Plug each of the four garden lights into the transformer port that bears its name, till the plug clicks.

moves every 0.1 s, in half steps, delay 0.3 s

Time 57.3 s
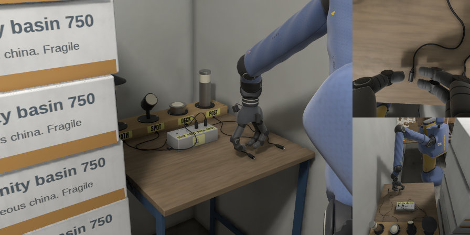C521 R565656576500600500584500553027t500474659i515524660m485524660e601511482

R501516498
R502506496
R502502496
hold
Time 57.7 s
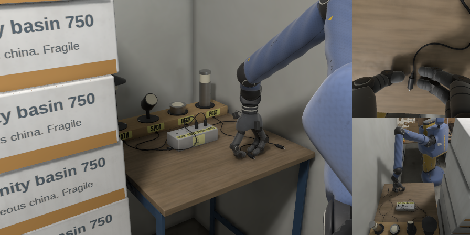C521 R565662577500600500585500553027t500474659i515524660m485524660e601513484

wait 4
Rt500504500i500495500m500495500
hold
Rt500504500
Rt500503500i500496500m500496500
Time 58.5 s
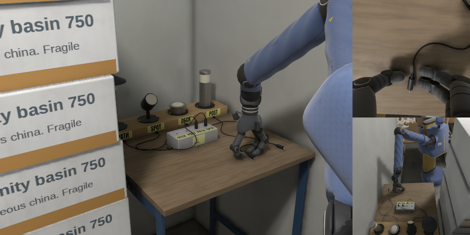C521 R565663576500600500585500553027t500475658i515524660m485524660e601514484

Ri500496501m500496501
Rt500503501i500496501m500496501
Rt500503501i500496501m500496501
Rt500504500i500495500m500495500
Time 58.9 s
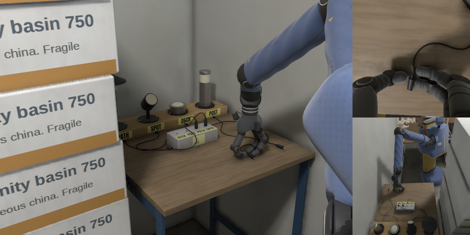C521 R565663577500600500585500553016t500479658i515518659m485518660e601514484

Rt500504500i500495500m500495500
Rt500501500i500495500m500498500
Rt500499500i500495500m500501500
Ri500495500
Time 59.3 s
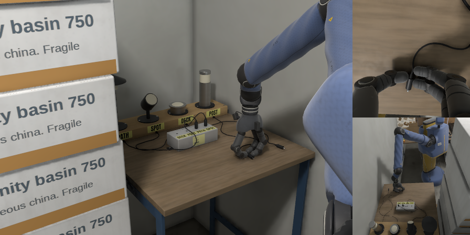C521 R565663577500600500585500553008t500483659i515513660m485513660e601514484

Ri500495500
Ri500495500
R500502496499500502500i500495500
Ri500495500
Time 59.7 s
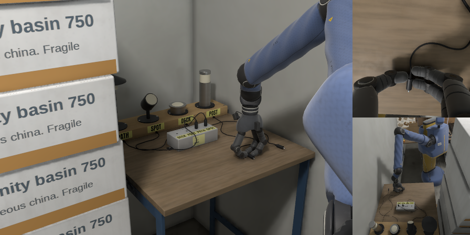C521 R565663577500600500585500553007t500482658i515509660m485514660e601514484

Rt500505499i500498499m500497499
Rt500509496i500496497m500493497
Rt500513494i500493495m500490495
hold
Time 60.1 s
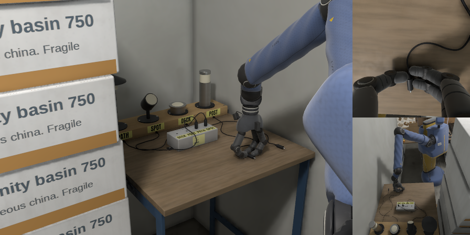C521 R565663577500600500585500553005t500482658i515505660m485514660e602514484

Rm500490496
Ri500493496
hold
hold
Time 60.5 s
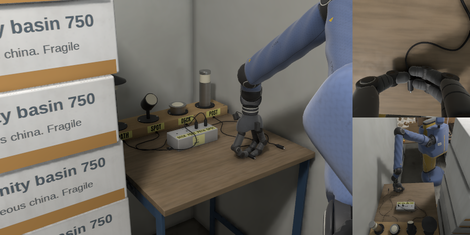C521 R565663576500600500585500553001t500486657i515504659m485514659e601514484

R499492497
R499482497
R502464496504502500500t500509496i500494497m500490496
R503446495512502504500t500506497i500496498m500493497
R498434495520504506500t500504498i500497499m500494498
R496430495528506508500
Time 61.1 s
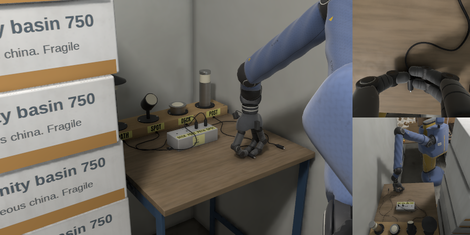C521 R565660577500600501585500553001t500486658i515504659m485514660e602512483

R487434500531508510500t500505498
R478438502536508510500e557480460
R466444505537508511500
R453450507537508511500
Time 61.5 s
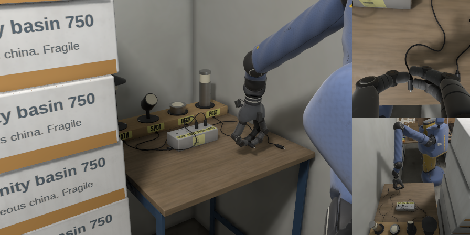C521 R563647577495598518587496549002t500485658i515505660m485514661e612503472

R447460511536508510500i500496498m500493497
R443470510536508510500t500506497
R439476513537508511500t500507496i500495497m500492496e517522516
R437480512539508512500t500508495i500494496m500491495e532544530
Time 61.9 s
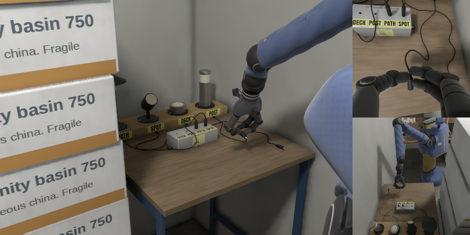C521 R554637579490589544591490541002t500485658i515505660m485514661e619500465

R436482514536508512500t500509495i500493496m500490495e517546536
R436484514536508512500t500510494i500492495m500489494e489536537
R436484514537508511500t500511494m500488494e471528539
R434484513538508509500i500492495e461532545
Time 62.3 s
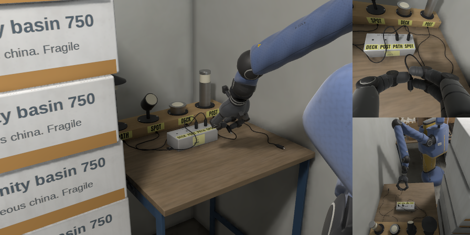C521 R541632583487574566594488532001t500485658i515504660m485513661e622505469

R434484513539508512500e453536550
R435484516539508512500e447542553
R438486519537508511500
R438494524537508511500
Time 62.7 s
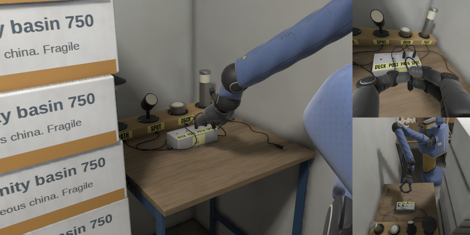C521 R527629587487553584597487523000t500486658i515504659m485513661e614509477

R440500532537508511500
R448510538537508511500
R459516539536508510500
R472522540531506510500
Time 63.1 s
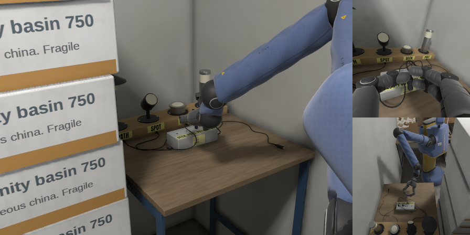C521 R514627593489529595599490514000t500486658i515504659m485513661e602520488

R485524537526506507500
R495526536520504506500
R499524531514502503500
R498516521
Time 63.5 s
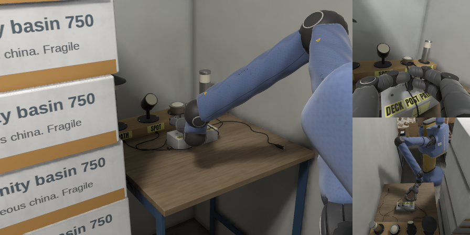C521 R507631602494507600600494507000t500486658i515504659m485513661e594537499

R498508512t500510495i500493496m500490495
R502502505t500507497i500496498m500493497
Rt500505497m500494497
R501496498i500496498m500493497
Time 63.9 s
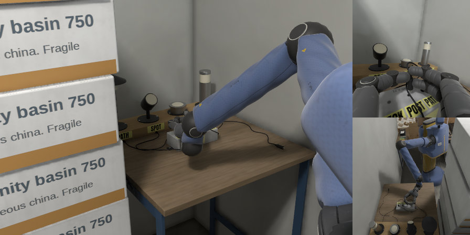C521 R507635608495501600600495505000t500486658i515504659m485513661e587541502

hold
hold
hold
hold
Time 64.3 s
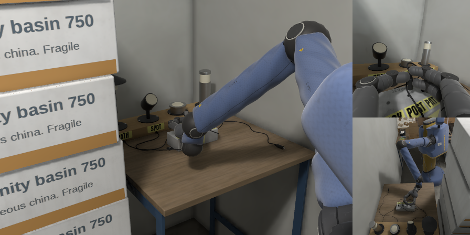C521 R507636608495501600600495505001t500485658i515504660m485513661e586540501

R506498501500500504500
R510502503500500509500
R512506504501500512500
R510508503501500512500
R506508501500500509500
R503508499
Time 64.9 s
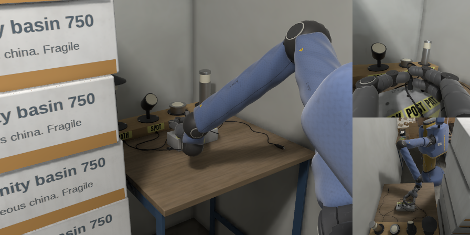C521 R508636609495501600600499505001t500485658i515504660m485513661e587541502

R499504497
R497500496
R496498495
R494498495
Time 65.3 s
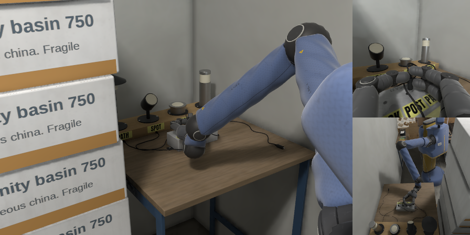C521 R509639610495501600600504505001t500485658i515504660m485513661e587542502

R495498493t500507497i500495497m500492496
R495498493i500496498
R496500495t500508496i500495497
R498504499t500509496i500494497m500490495
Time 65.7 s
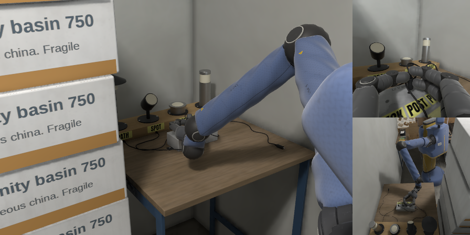C521 R508639609495501600600504505001t500485658i515504660m485514662e587543502

R503506499t500510495i500493496
R504508497t500511494i500492495m500488494
Rt500512493i500491494m500487493
R503508499
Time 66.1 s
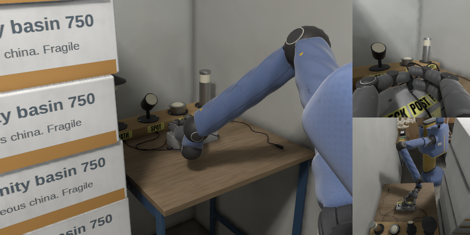C521 R507639609495500600600504505001t500485659i515504660m485514662e587544503

Ri500492495
hold
hold
R504502497
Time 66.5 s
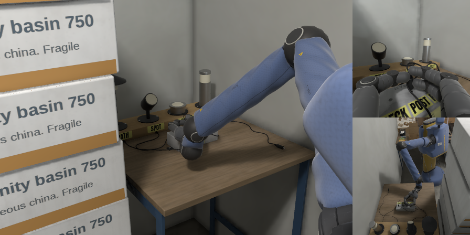C521 R506639609495500600600504505000t500486659i515503660m485514662e587544503

R502498496
R500496496
R501496494
hold
R501498494
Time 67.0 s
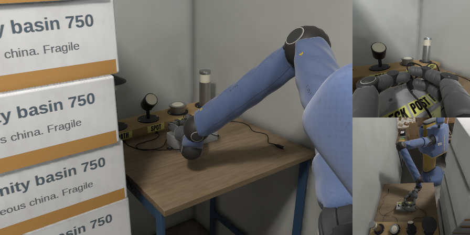C521 R506639609495501600600504505000t500486659i515503660m485514662e587544503

R500500496t500510494i500493495m500489494
R502502496t500511494i500492495m500488494
R501504498t500512493
R501504498
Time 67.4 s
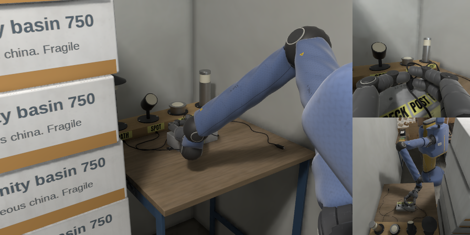C521 R507639608495501600600504505000t500486659i515503660m485514661e588544503

R503504499m500487493
R505504498
hold
hold
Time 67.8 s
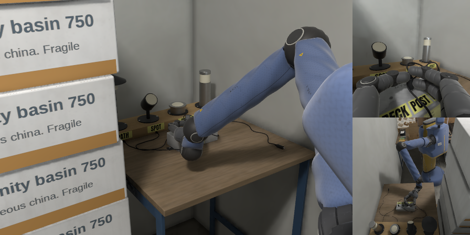C521 R507640608495501600600504505000t500486659i515503660m485514661e587544503

hold
R503504499t500517489i500487491m500483490
R504506497t500520486i500485489m500480488
R504510497i500485489
R504514497t500520486
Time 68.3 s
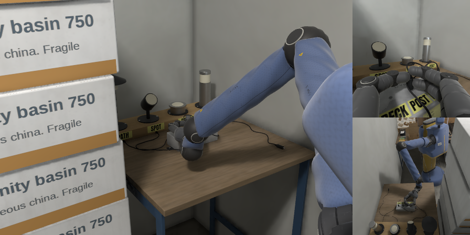C521 R507640608495501600600504505000t500486659i515503660m485513661e587544503

R503518499
R504524500
R504528500
R505530498
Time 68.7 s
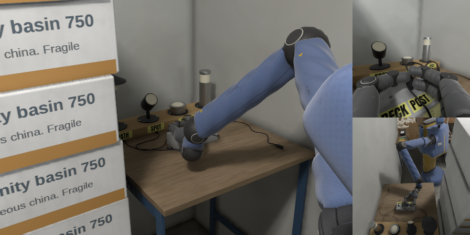C521 R507640608495500600600504505000t500486658i515502659m485513661e587545503

R504526497
R504528497
hold
hold
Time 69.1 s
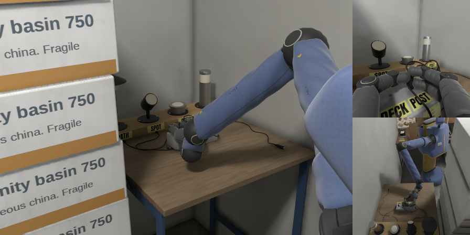C521 R507641608495500600600504505000t500486658i515502659m485513661e586546504

hold
R504514497
R504502497
R504496497
R502494496
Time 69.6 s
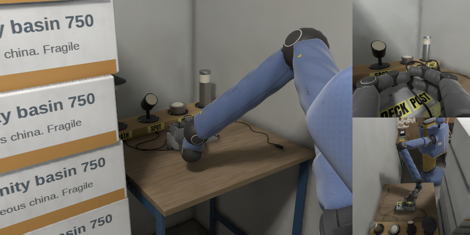C521 R507641608495501600600505505000t500486658i515502659m485513661e586546504

R503494495
hold
R502494496
hold
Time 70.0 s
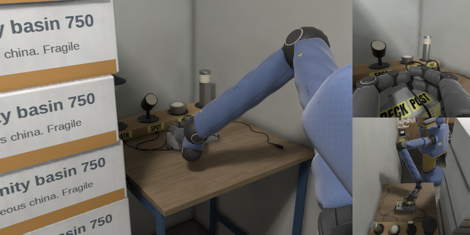C521 R507641608495501600600504505000t500486658i515502659m485513661e587544503

Rt500518489i500487492m500483491
Rt500514491i500490494m500485492
Rt500511494i500493496m500488495
Rt500510494m500489495
Rt500508495i500496496m500491495
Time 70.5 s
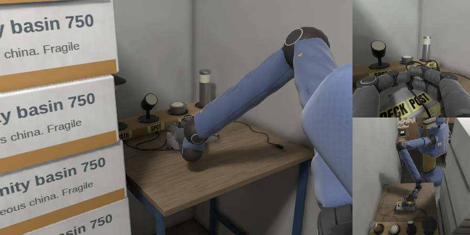C521 R507641608495501600600504505000t500486658i515502659m485513661e587544503

Rt500501498i500506499m500499497
Rt500492500i500517500m500508499
Rt500489501i500519500m500511499
Rt500488502i500516501m500511500
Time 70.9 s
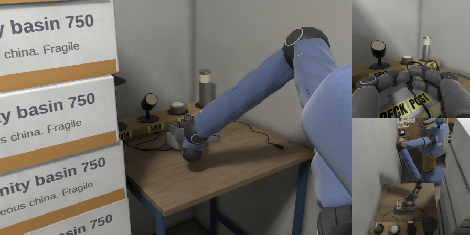C521 R507641608495501600600504505001t500485659i515505660m485513661e587544503

R502496496t500494500i500508500m500506500
Rt500499499i500503500m500502500
hold
hold
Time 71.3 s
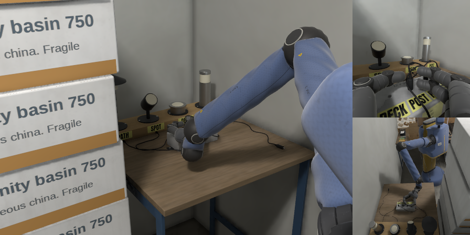C521 R507641608495501600600504505028t500474659i515524660m485524660e587544503

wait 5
R500494491
R501490480
R505486464
R510482447498500499500
R518478440490496497500
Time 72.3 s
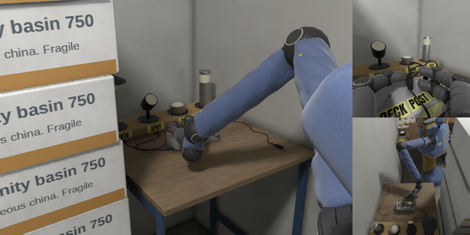C521 R507641607495501600600504505027t500475658i515524660m485525660e588545503

R534478443481492492500e511418463
R551476455475490487500e498376440
R563482470470490484500e497370428
R574490485467490485500e499380425
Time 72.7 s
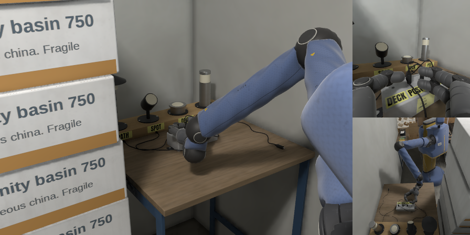C521 R509639599493504600600503507027t500475658i515524660m485525660e596543502

R578494498465488484500e506398429
R578494503465486484500e520422436
R577494504465486484500
R575494503465488484500
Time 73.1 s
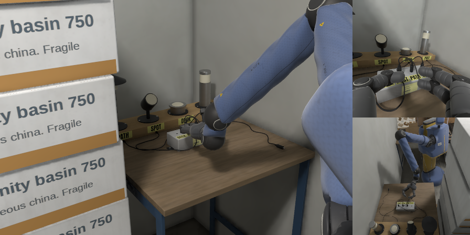C521 R521636592487524596599496515027t500475658i515524660m485525660e595517487

R574492505465488484500
R574494505465486484500e564490473
R576496506465486484500e567502481
R577498504465488486500e522492484
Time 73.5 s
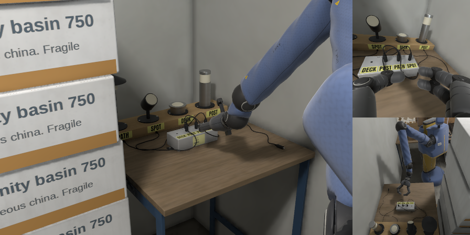C521 R538637593482551584595489528027t500475658i515524660m485525660e603500472

R572496504467488485500e490486488
R570494505467488485500e488494496
R574496505465488484500
R576496506465486484500
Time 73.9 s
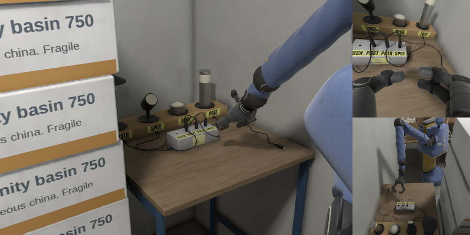C521 R554637594480571567591487540027t500475658i515524660m485525660e610496466

R571498506467486485500
R571502506467488485500
R569508502467488485500
R567516501467488485500
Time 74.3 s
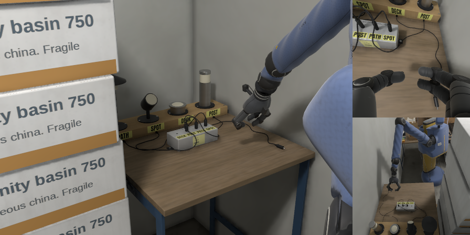C521 R570637595484587547584488552027t500475658i515524660m485525660e608496466

R561524500467488485500
R554530501470488484500
R546534499473488486500
R536534496479490489500
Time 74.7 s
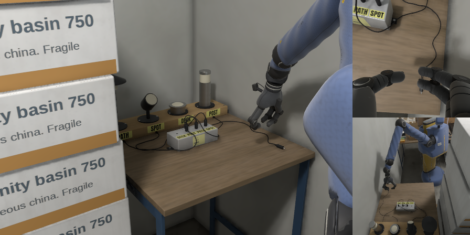C521 R584641596490597524578493562027t500475658i515524660m485525660e601502474

R530534495484494492500
R525530495488496493500
R518522496493498496500
R514516496
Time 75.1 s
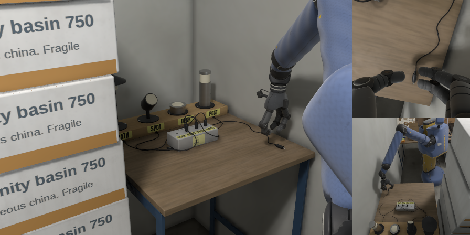C521 R593649595498600505572498569027t500475658i515524660m485525660e593510482

hold
hold
R499496497
hold
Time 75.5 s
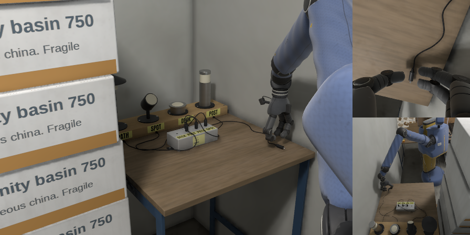C521 R597654595500600500571500570027t500475658i515524660m485525660e592513485

hold
hold
R501508498
R501520498498500499500
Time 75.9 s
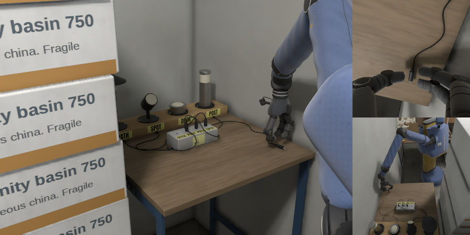C521 R597654595500600500571500570027t500475658i515524660m485525660e592513485

R503532499
R503536499
R502530496
R500516496
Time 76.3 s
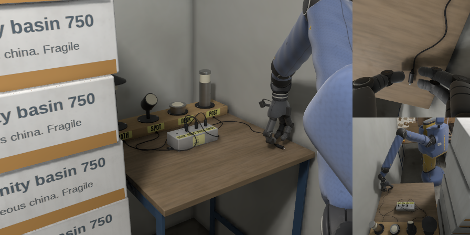C521 R597658595500600499571500570027t500475658i515524660m485525660e592516487

R500506496
hold
Ri500500501
hold
